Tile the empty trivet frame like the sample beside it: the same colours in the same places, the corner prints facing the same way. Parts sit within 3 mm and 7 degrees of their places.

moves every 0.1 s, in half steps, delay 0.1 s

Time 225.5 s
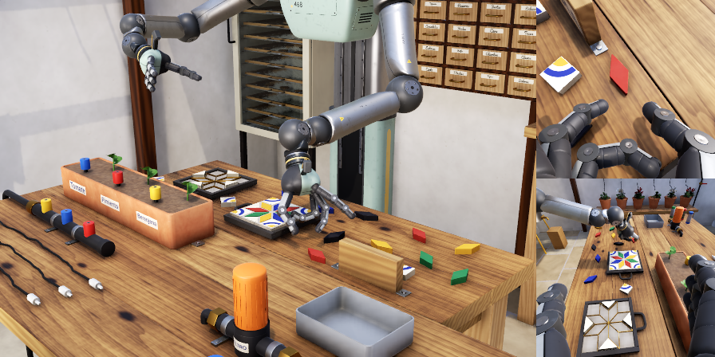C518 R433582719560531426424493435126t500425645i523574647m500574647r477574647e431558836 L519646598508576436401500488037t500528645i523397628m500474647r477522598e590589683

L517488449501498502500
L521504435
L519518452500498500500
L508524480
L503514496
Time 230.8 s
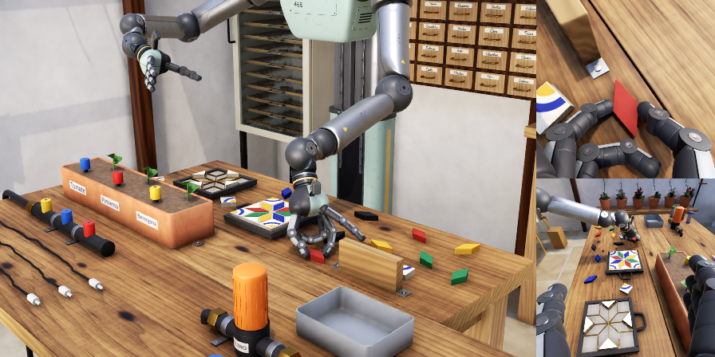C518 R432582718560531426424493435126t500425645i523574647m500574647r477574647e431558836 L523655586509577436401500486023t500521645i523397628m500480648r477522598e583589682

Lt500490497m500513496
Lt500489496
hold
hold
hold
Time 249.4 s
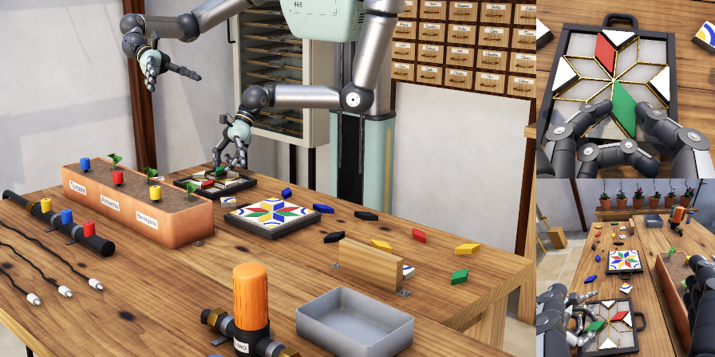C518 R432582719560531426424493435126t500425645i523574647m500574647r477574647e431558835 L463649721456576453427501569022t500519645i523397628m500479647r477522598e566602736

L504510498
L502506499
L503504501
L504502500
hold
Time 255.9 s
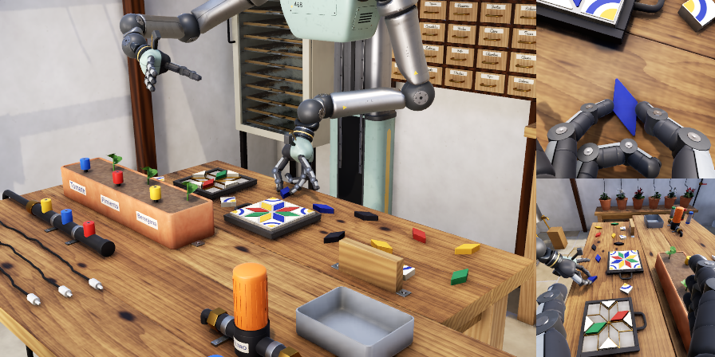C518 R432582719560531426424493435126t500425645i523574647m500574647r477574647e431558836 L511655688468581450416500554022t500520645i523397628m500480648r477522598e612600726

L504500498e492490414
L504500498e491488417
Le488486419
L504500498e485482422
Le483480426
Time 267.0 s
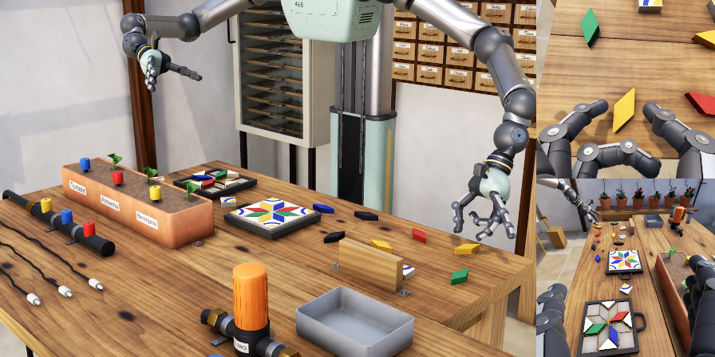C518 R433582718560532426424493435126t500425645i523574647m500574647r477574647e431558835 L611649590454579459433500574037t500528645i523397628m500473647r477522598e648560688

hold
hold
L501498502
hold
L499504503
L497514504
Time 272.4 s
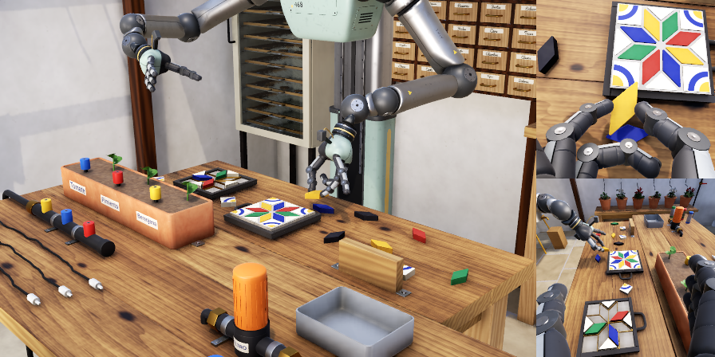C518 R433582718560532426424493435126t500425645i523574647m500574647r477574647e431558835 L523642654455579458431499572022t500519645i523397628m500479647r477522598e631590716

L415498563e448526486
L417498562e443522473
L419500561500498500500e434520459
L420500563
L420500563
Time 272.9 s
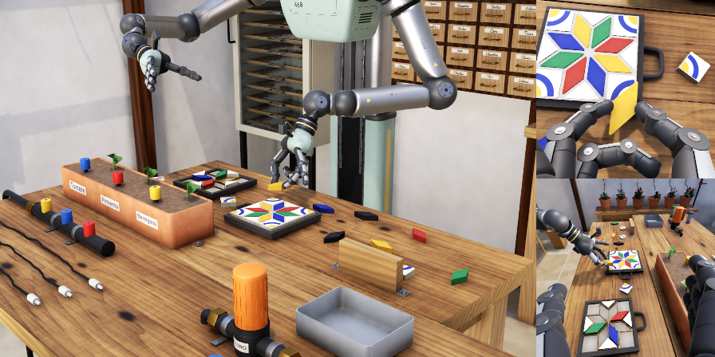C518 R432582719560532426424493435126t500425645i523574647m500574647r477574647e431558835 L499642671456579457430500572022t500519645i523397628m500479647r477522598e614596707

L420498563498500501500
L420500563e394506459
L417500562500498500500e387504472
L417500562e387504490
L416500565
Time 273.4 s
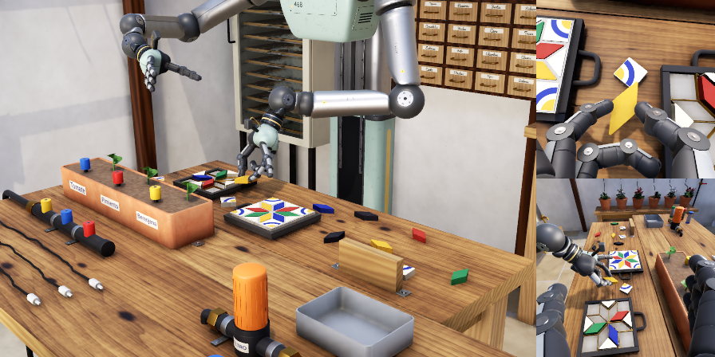C518 R432582719560531426424493435126t500425645i523574647m500574647r477574647e431558836 L476642688456579457430500571022t500519645i523397628m500479647r477522598e586598698

L418500564
L420500563
L423502561500500500500
L432504552e424492541
L454508537
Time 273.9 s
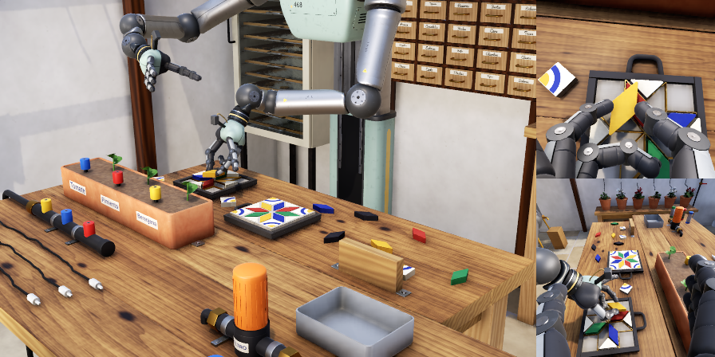C518 R432582719560531426424493435126t500425645i523574647m500574647r477574647e431558836 L453643705457579456430500571022t500519645i523397628m500479647r477522598e560597707

L475512522
L493508508
hold
hold
L503498501
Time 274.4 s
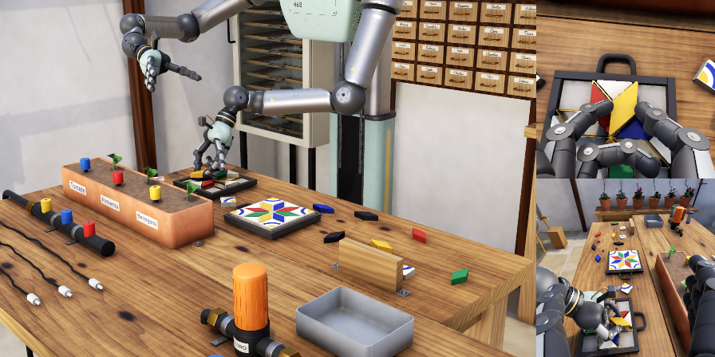C518 R432582719560531426424493435126t500425645i523574647m500574647r477574647e431558836 L450645707456579457430500571022t500519645i523397628m500479647r477522598e557597711

hold
hold
L504498500
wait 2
L504498498
hold
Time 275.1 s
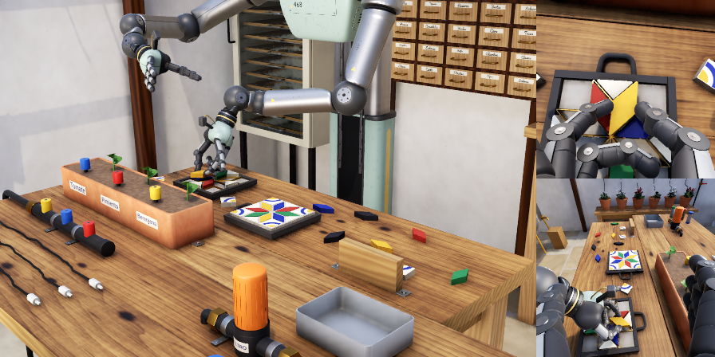C518 R432582719560531426424493435126t500425645i523574647m500574647r477574647e431558836 L450645707456579457430500571022t500519645i523397628m500479647r477522598e558597711

hold
L501504502500496500500
L499508503500494500500
L497508504500494500500
L501508502
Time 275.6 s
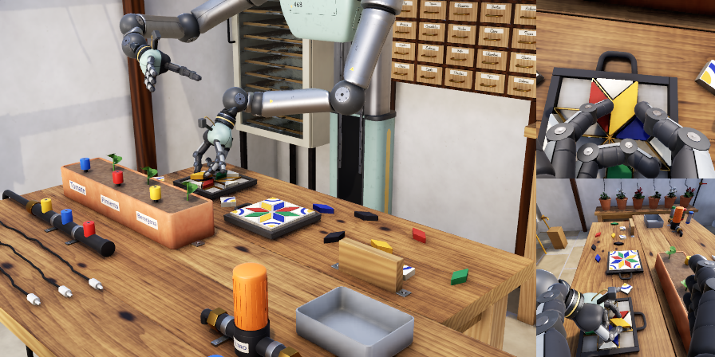C518 R432582719560531426424493435126t500425645i523574647m500574647r477574647e431558836 L449647708458579455427500569022t500519645i523397628m500479647r477522598e556597712

L503506501
L503504501
hold
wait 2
Lt500513500m500492500
Lt500512499
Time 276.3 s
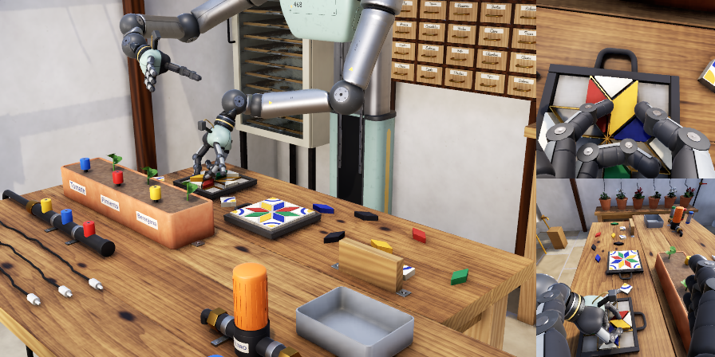C518 R432582719560531426424493435126t500425645i523574647m500574647r477574647e431558836 L449649708458579455427500569024t500520645i523397628m500479647r477522598e556597713

Lt500512499
Lt500507500
Lt500501501m500500499
Lt500498501m500502499
hold
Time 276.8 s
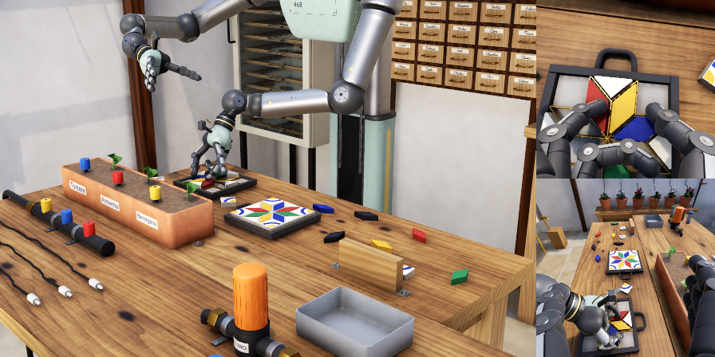C518 R432582719560531426424493435126t500425645i523574647m500574647r477574647e431558836 L449649708458579455427500569040t500530645i523397628m500473647r477522598e556597713

hold
Lt500498500
Lt500499500
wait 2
L512486492500498500500
L522472482500494500500
L545472457498490501500
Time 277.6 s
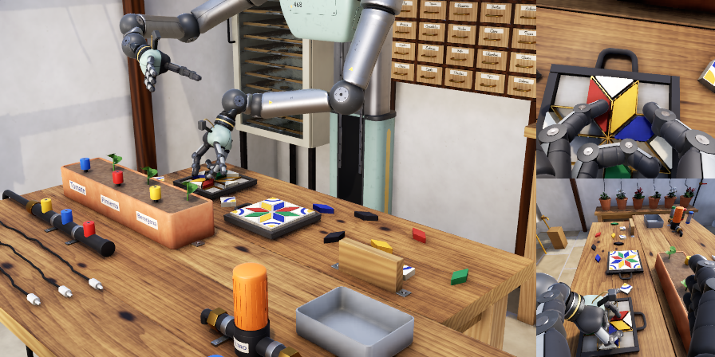C518 R432582719560531426424493435126t500425645i523574647m500574647r477574647e431558836 L451647707459579455426500568037t500528645i523397628m500474647r477522598e556597710

L566480435498484501500e532492439
L577486427500480500500e537490436
L580490424500480500500e540488442
L576494425500480500500e543488447
L578496424500480500500e545482443
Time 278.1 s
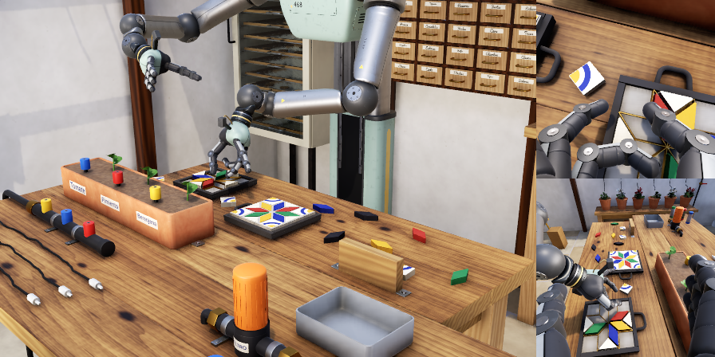C518 R432582718560531426424493435126t500425645i523574647m500574647r477574647e431558836 L469643688466579449417500555037t500528645i523397628m500474646r477522598e567594694

L579496426500480500500e552478442
L580496424500478500500e558476446
L580496424500480500500e562482464
L578496424499480498500e565494483
L577498427500480500500
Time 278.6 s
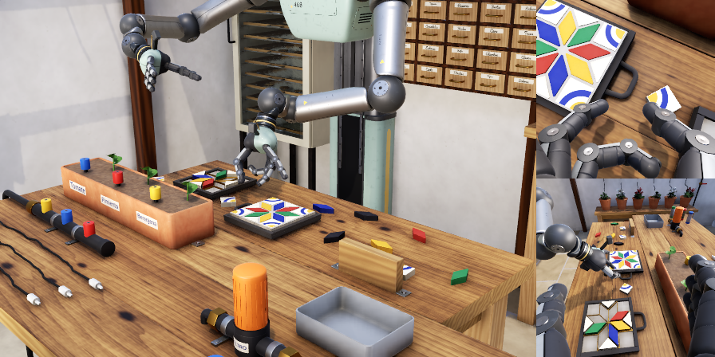C518 R432582718560531426424493435126t500425645i523574647m500574647r477574647e431558836 L490642667476579443408500538037t500528645i523397628m500474646r477522598e584589682

L577498427500480500500
L579498426499480498500
L577498427497480499500
L576500425498480501500
L576500425500480500500
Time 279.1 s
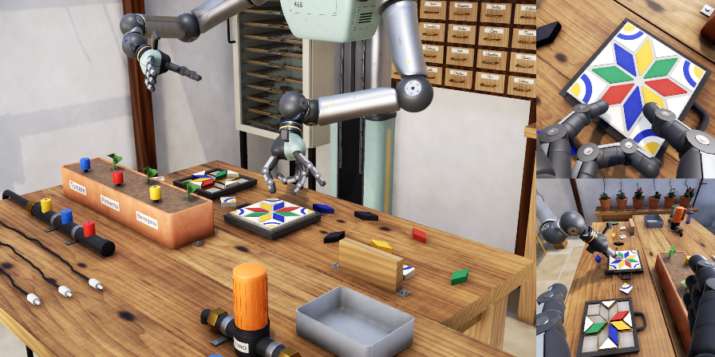C518 R432582719560531426424493435126t500425645i523574647m500574647r477574647e431558836 L512642646488579440402500520037t500528645i523397628m500474646r477522598e602591688

L576500428500482500500e541514546
L576500425498480501500e532512545
L577500423498480501500e520514544
L577500423500480500500
L578500424500480500500
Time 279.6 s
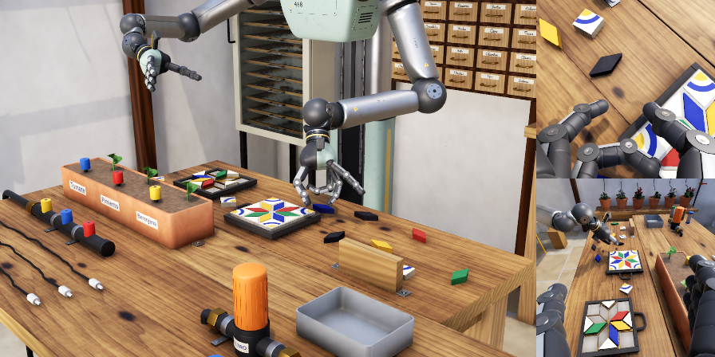C518 R433582719560531426424493435126t500425645i523574647m500574647r477574647e431558836 L533642625499579439400500502037t500528645i523397628m500474646r477522598e610595701

L576502425498480501500
L575502426498480501500e486508512
L576506425499480498500e484504499
L573508427497482499500e477504494
L565514438498484501500e476504492
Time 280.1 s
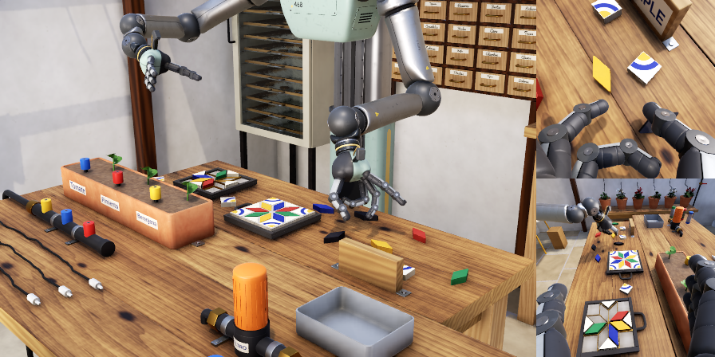C518 R433582718560531426424493435126t500425645i523574647m500574647r477574647e431558836 L556644602512579440402500481037t500528645i523397628m500474646r477522598e606598706

L543520460498488501500
L522522482500494500500
L506512495
hold
hold
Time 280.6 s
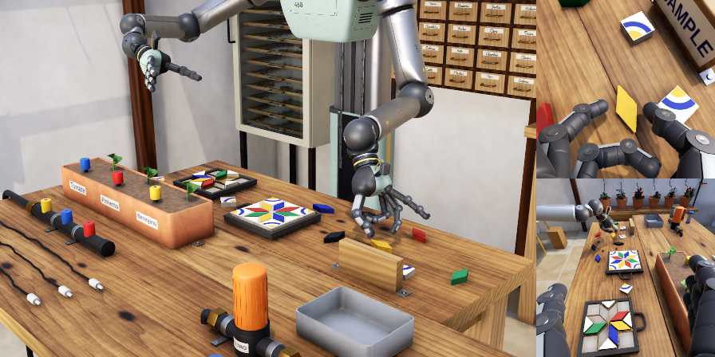C518 R433582718560531426424493435126t500425645i523574647m500574647r477574647e431558836 L562649597515579441403500476037t500528645i523397628m500474646r477522598e603598705

hold
L503510501
L500520500498500501500
L500524500
L500522500
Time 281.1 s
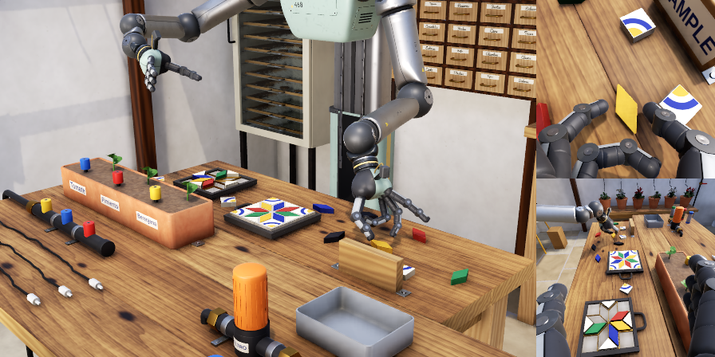C518 R433582718560532426424493435126t500425645i523574647m500574647r477574647e431558836 L562652596515579440403500476037t500528645i523397628m500474646r477522598e601599706

L501516502
L503512501
hold
hold
hold
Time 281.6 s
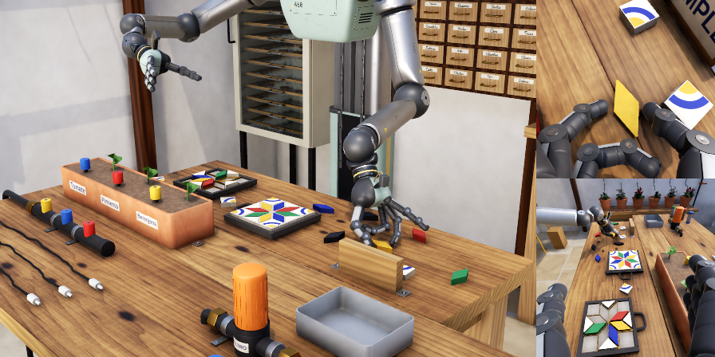C518 R433582718560531426424493435126t500425645i523574647m500574647r477574647e431558836 L562655596515579440403500476037t500528645i523397628m500474646r477522598e600599706

Lt500491500m500508500
hold
Lm500507500
hold
Lt500496500m500505500
Lt500494499m500508499
Lt500493499m500510499
Lt500492498m500511497
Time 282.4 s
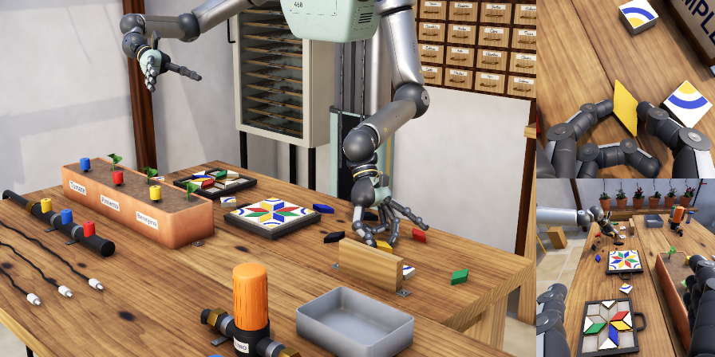C518 R433582719560531426424493435126t500425645i523574647m500574647r477574647e431558836 L562655596515579440403500476022t500520646i523397628m500480648r477522598e600599706

Lm500512496
Lt500491497
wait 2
L499482503
L496462509500504500500
L482454527500518500500e528498515
L467458546500530500500
L458468555500536500500
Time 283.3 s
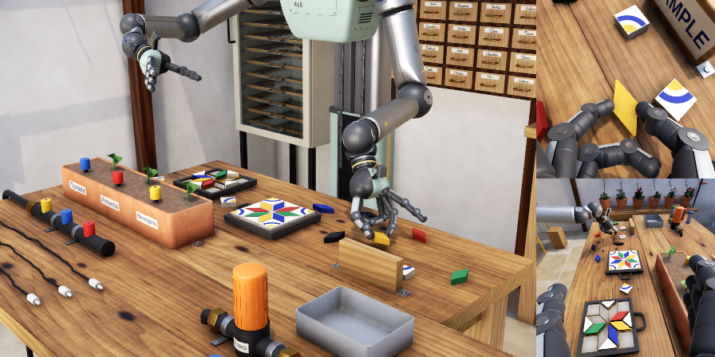C518 R432582718560531426424493435126t500425645i523574647m500574647r477574647e431558836 L559648600509579439401500485022t500520646i523397628m500480648r477522598e605599710

L457482557500538500500
L456490556501538502500
L456492556501536502500e501508551
L458492555500536500500e503504546
L458494555500538500500e496504545
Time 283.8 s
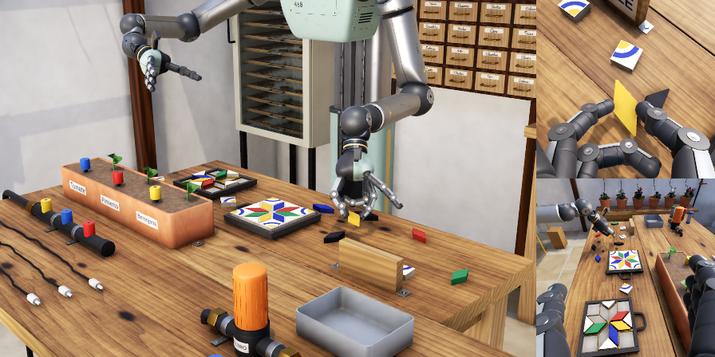C518 R432582719560531426424493435126t500425645i523574647m500574647r477574647e431558836 L546644616488579439402500520022t500520645i523397628m500480648r477522598e607601724

L456494556501538502500e489504544
L458496555501538502500e486504539
L458496555501538502500e485504532
L457496553501536502500e485504523
L457498553501538502500e484504517
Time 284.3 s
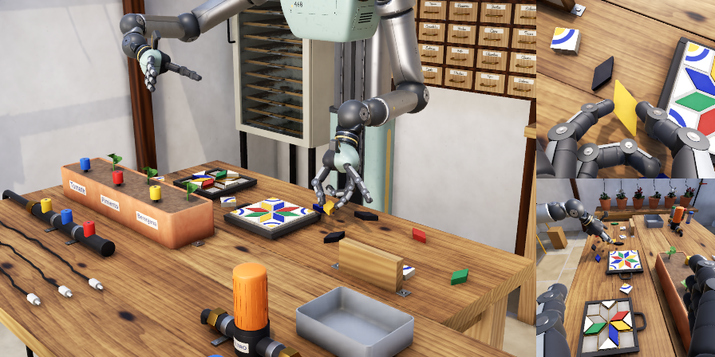C518 R432582719560531426424493435126t500425645i523574647m500574647r477574647e431558835 L532642632466579449417500556022t500520645i523397628m500480648r477522598e605602735

L457498553501538502500
L458498555500538500500
L456496556500538500500
L456496554503538501500
L456498551503536501500e487502479
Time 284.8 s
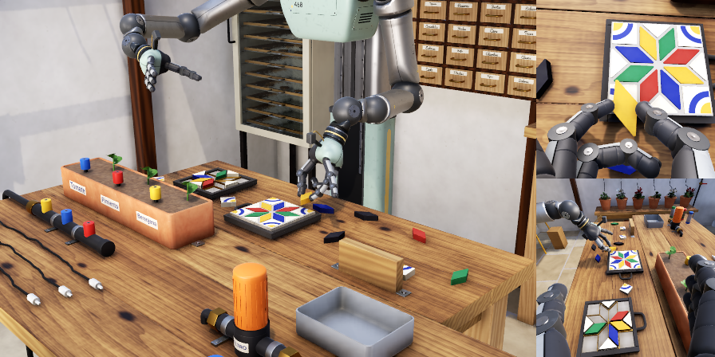C518 R432582719560531426424493435126t500425645i523574647m500574647r477574647e431558835 L521642646451579462439501579022t500520645i523397628m500480648r477522598e601603736

L458500550501536502500
L459500552501538502500
L457498553502538499500
L455498552500538500500
L455498552501538502500
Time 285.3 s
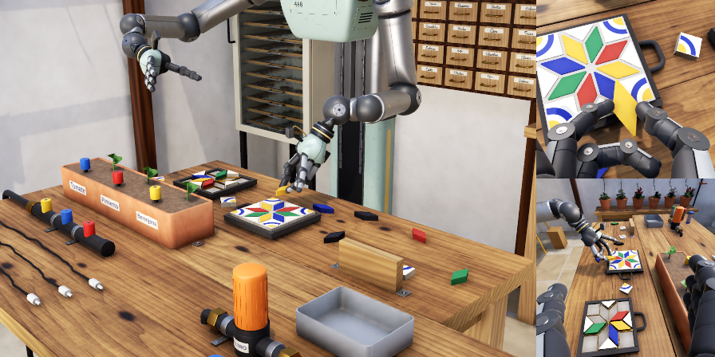C518 R432582719560531426424493435126t500425645i523574647m500574647r477574647e431558835 L507642662441579483474500596022t500520645i523397628m500480648r477522598e599603730

L457498553503538501500
L456498551502538499500e481500454
L455500552500538500500e495494437
L456500551500538500500e502490425
L456500551501538502500e497486419
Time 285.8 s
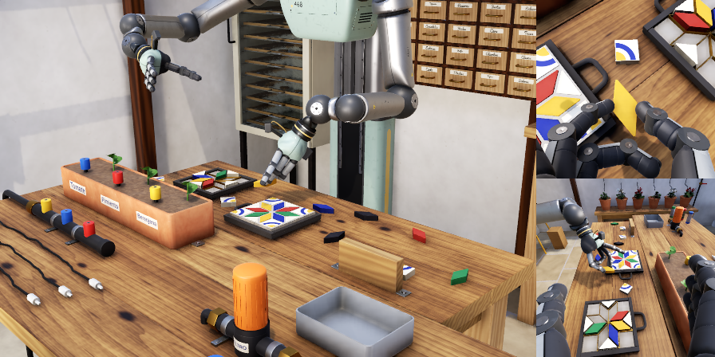C518 R432582719560531426424493435126t500425645i523574647m500574647r477574647e431558836 L495642676439579504506500600022t500520645i523397628m500480648r477522598e596602716

L456498551501536502500e489482420
L456498551500536500500e478478421
L455500552502536499500e466476425
L455502552503538501500e456474430
L455500552501538502500e450472436
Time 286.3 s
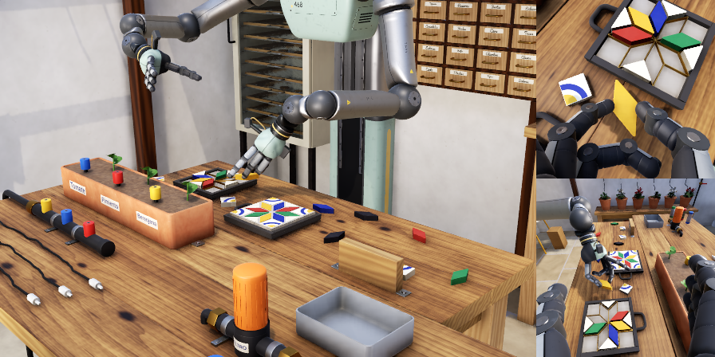C518 R432582719560531426424493435126t500425645i523574647m500574647r477574647e431558836 L482642691444579525540500592022t500520645i523397628m500480648r477522598e590596696

L456500549500536500500e441470440
L457504549500534500500e435470448
L462506544501532502500e438470457
L473510531501522502500e452476473
L487512518500512500500e470486486
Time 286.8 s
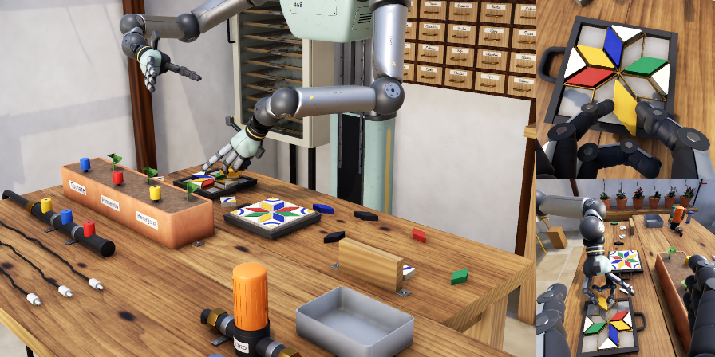C518 R432582719560531426424493435126t500425645i523574647m500574647r477574647e431558836 L469645705455579542569500573022t500520645i523397628m500480648r477522598e575589683

L496506509500506500500e484494495
hold
hold
hold
L504506498
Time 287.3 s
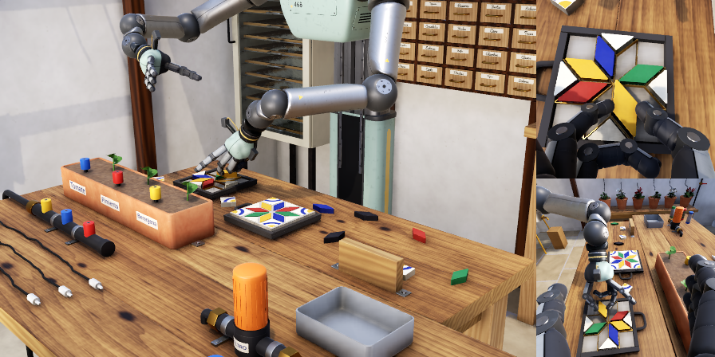C518 R432582719560531426424493435126t500425645i523574647m500574647r477574647e431558836 L468646706456579544570500571022t500520645i523397628m500480648r477522598e573588683

L506512495500498500500
L506514495
L504514496
L503512501
L503508501
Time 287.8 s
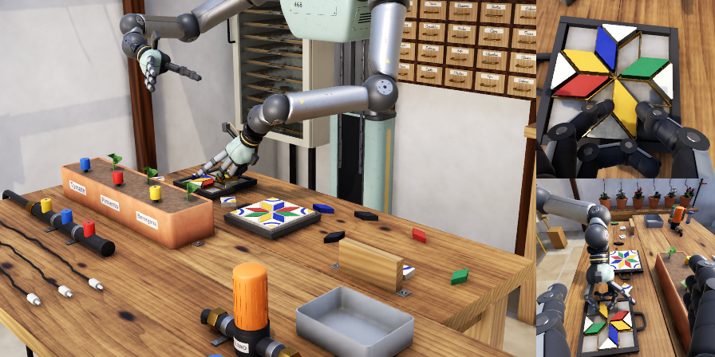C518 R432582719560531426424493435126t500425645i523574647m500574647r477574647e431558836 L469649705456579543570500572022t500520645i523397628m500480648r477522598e574589683

L503504501
L503502501
L503502501
hold
hold
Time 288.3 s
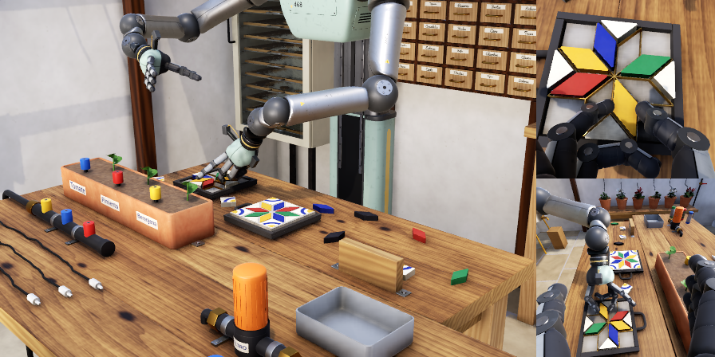C518 R432582719560531426424493435126t500425645i523574647m500574647r477574647e431558836 L469651705456579543570500572022t500520645i523397628m500480648r477522598e574589683

hold
Lt500513499m500492500
Lt500512499
Lt500511498
Lt500508500
Lt500501500m500500499
Lt500498501
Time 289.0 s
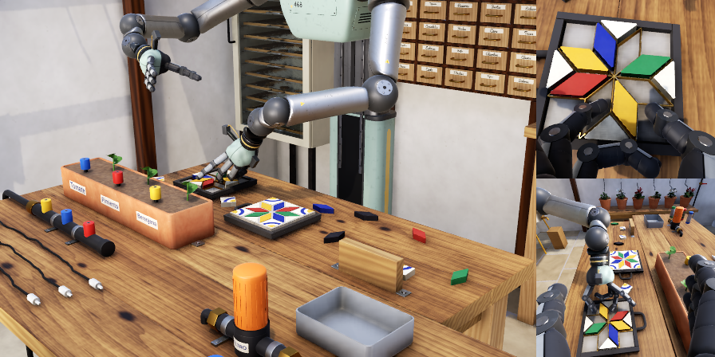C518 R432582719560531426424493435126t500425645i523574647m500574647r477574647e431558836 L469651705456579543570500572041t500532644i523397628m500473648r477522598e574589683

Lt500496501
hold
Lt500498500
hold
hold
L501478497500496500500
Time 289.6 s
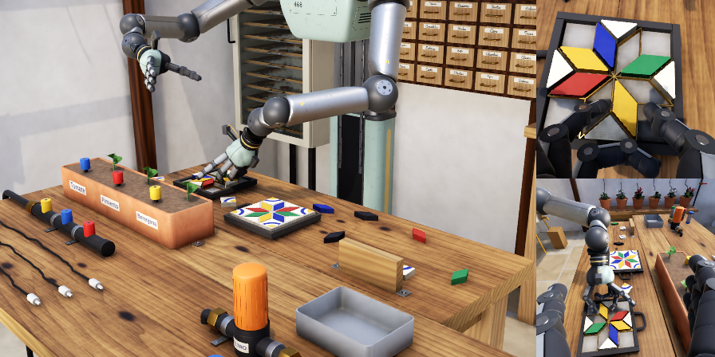C518 R432582719560531426424493435126t500425645i523574647m500574647r477574647e431558836 L469651705456579543570500572037t500528645i523397628m500474647r477522598e574589683

L503460492500492500500
L504462478500482500500
L506472463500470500500
L507482456500464500500
L506490454500462500500
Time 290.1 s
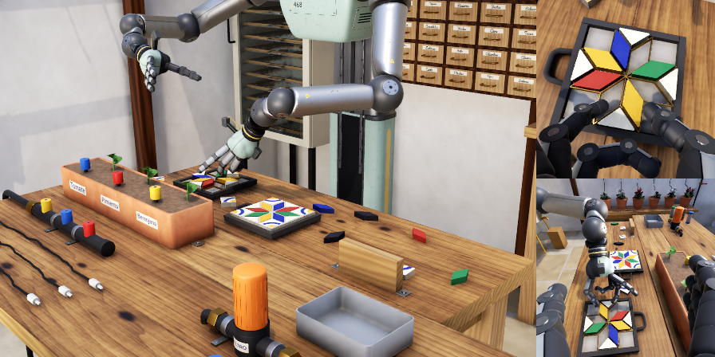C518 R432582719560531426424493435126t500425645i523574647m500574647r477574647e431558836 L469643699449579535556500583037t500528645i523397628m500474647r477522598e580589683

L506494454498462501500
L505496457498462501500
L505498457498462501500
L504500455498462501500
L504502455500462500500
